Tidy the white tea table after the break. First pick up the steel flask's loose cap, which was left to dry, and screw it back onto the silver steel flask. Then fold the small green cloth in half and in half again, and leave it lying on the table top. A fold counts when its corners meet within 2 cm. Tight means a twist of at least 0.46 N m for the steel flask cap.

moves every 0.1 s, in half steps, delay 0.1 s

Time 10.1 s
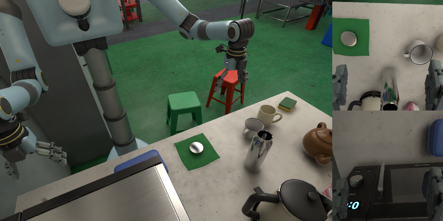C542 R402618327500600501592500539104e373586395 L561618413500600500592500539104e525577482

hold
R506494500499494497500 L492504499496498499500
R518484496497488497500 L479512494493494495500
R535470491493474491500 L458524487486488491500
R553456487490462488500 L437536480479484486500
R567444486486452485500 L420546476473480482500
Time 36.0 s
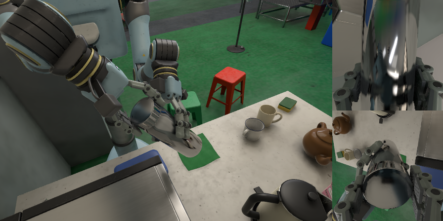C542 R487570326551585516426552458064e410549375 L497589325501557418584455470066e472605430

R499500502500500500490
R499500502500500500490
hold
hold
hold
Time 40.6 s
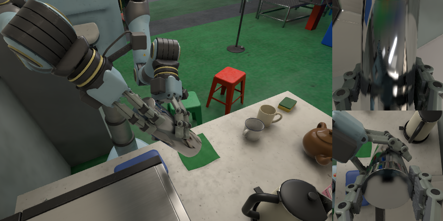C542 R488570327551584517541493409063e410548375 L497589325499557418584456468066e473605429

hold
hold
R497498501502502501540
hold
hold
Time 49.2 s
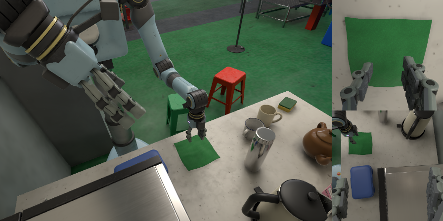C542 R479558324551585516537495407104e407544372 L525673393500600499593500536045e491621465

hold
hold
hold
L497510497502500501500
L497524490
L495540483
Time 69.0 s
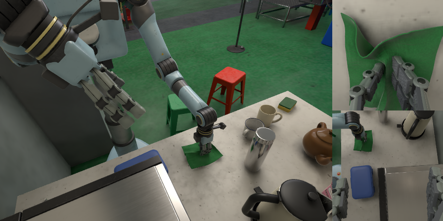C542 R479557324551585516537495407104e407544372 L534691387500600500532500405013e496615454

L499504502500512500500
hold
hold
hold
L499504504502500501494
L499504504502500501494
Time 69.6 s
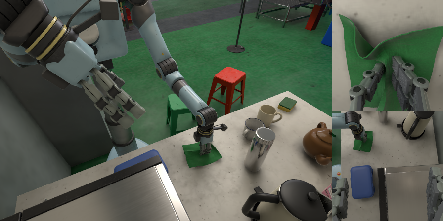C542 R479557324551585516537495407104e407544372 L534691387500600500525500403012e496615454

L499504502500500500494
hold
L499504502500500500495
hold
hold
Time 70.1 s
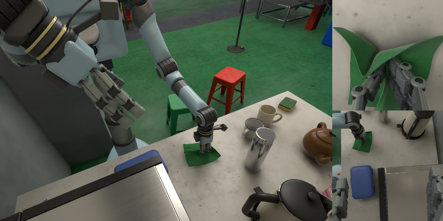C542 R479557324551585516537495407104e407544372 L534691387500600500525500403003e496615454

hold
hold
hold
L499490504
L499476504
L501464503
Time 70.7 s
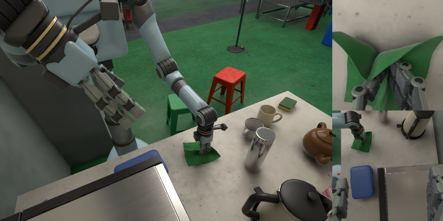C542 R479558324551585516537495407104e407544372 L534689387500600500525500403003e496616455

L499464502
L500476500
hold
hold
hold
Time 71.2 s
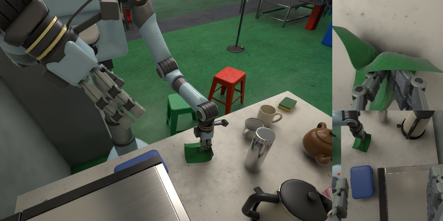C542 R479558324551585516537495407104e407544372 L534684387500600501525500403003e496616456

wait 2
L498512499
L498524499
L498532499498500499500
L501530498
L500518500
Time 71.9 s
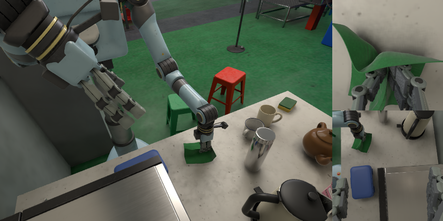C542 R479558324551585516537495407104e407544372 L534689387500600500525500403003e496615455

hold
hold
L499500502
hold
L500500500500500500540
L500498500500500500540
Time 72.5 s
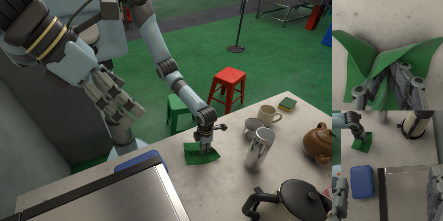C542 R479558324551585516537495407104e407544372 L534691387500600500525500403003e496615455

L500498500500500500540
L499500502500500500537
L499500502
hold
hold
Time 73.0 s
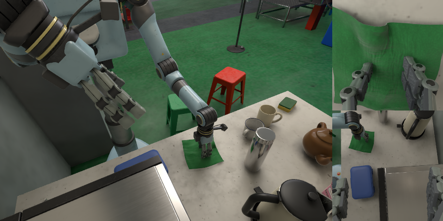C542 R479558324551585516537495407104e407544372 L534691387500600500525500403049e496615455

hold
hold
L500502500
L500504500
L500506500
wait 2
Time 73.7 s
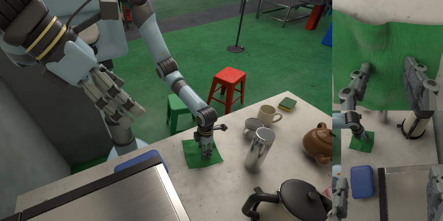C542 R479557324551585516537495407104e407544372 L534691387500600500525500403050e496615454

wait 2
L498504506
L494504517500496500500
L491504531500490500500
L487504542500486500500
L485504548500486500500
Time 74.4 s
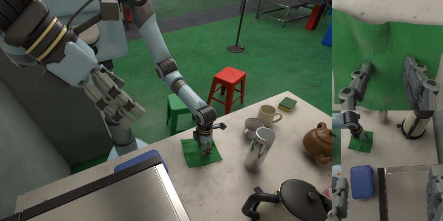C542 R479558324551585516537495407104e407544372 L533691391501600500529500404049e495618460

L485504548500486500500
L487504548502486501500
L487504548502486501500
L487506548502484501500
L485506548501484503500
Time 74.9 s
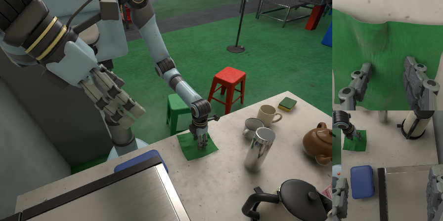C542 R479558324551585516537495407104e407544372 L529691402501600500541500409049e493622473

L485504548501486503500
L486504544502488501500
L489506536502490501500
L493506521
hold
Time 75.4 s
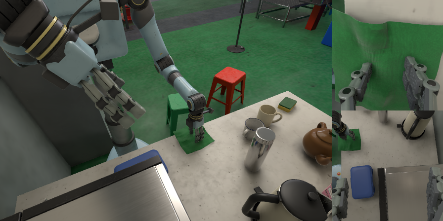C542 R479557324551585516537495407104e407544372 L527691412500600500551500414049e492623482

L499504504502498501500
hold
hold
L497506509
L495506513
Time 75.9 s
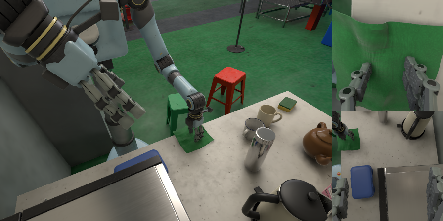C542 R479557324551585516537495407104e407544372 L526691412500600501552500414050e492623483

L495504513
L496502511
L497490509
L497474509498500499500
L492460516492500493500
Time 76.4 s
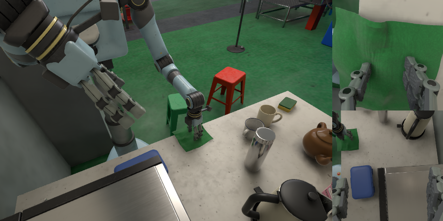C542 R479558324551585516537495407104e407544372 L525689415500600501552501414050e492623486

L485458529483500488503
L477470541473500480500
L474486548465500473503
L471496551462500469500
L473496552460502469500
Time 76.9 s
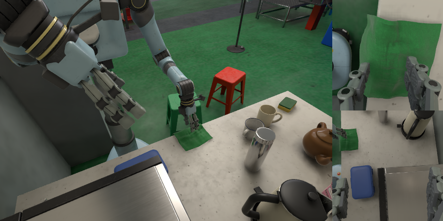C542 R479557324551585516537495407104e407544372 L521682423517597480549474417054e484621513

L474496550459502471500
L474500548460500469504
L478510543458498468500
L483520536460500469500
L489526526468502476500
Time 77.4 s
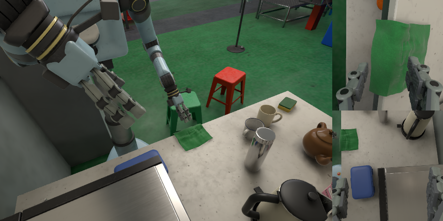C542 R479557324551585516537495407104e407544372 L515683435541576449537435433058e467611536

L493526514477500481500
L497524509480500484500
L497524509482500485503
L499522508484500486500
L496520505487500489500
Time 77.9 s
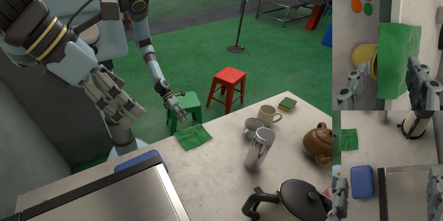C542 R479558324551585516537495407104e407544372 L513690439550557435524419447061e460611536

L495512502491500495500
hold
hold
hold
hold
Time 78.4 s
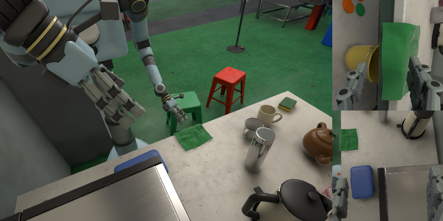C542 R479557324551585516537495407104e407544372 L512692440552552433522415451061e459612535

L503500499497500497500
L503502497491500495500
L504504495484498492500
L504506495478498490503
L503506492472498488500
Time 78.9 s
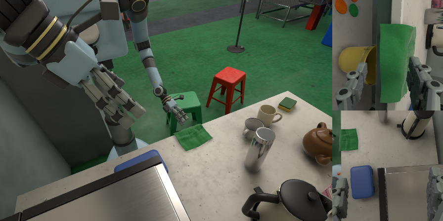C542 R479557324551585516537495407104e407544372 L514693439556543429517410460062e458614532

L501508490469498485500
L502508488471500485500
L503506486474500489500
L507504479481500493500
L513502469489500496500
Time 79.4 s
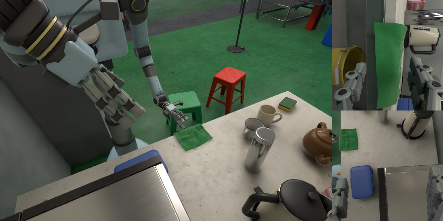C542 R479557324551585516537495407104e407544372 L515695436560519422508402482064e460620521

L517500464
L515498465
L510500478
L503500491
hold
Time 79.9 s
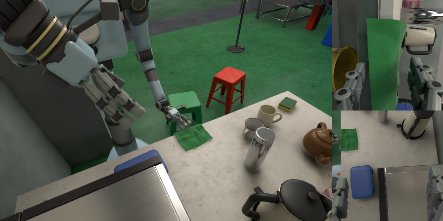C542 R479558324551585516537495407104e407544372 L518695429560517422507402484064e462622515

L500498500
L500498500500498500491
L499496502
L499492502500498500480
L499488504
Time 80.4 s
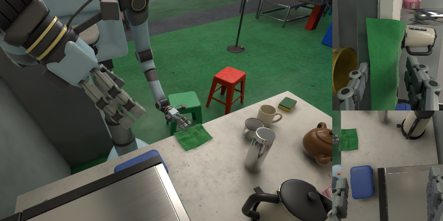C542 R479558324551585516537495407104e407544372 L518695429561517422507402484048e461622516

L497488508500500500482
L496488511
L495488515500500500482
L495488515
L493492514
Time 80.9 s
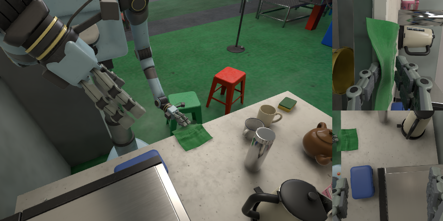C542 R479558324551585516537495407104e407544372 L517692431561517422507402484019e460620520

L495494509
hold
hold
L500500500500500500481
hold
hold
